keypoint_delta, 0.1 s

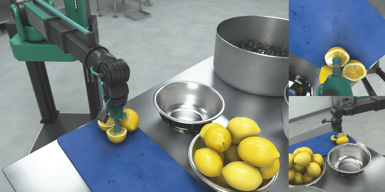R -84 567 607, -2 99 -13, -100 -1 5, 40. Camera 618, 0 58 81, 100 0 0

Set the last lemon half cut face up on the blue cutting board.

R500462500
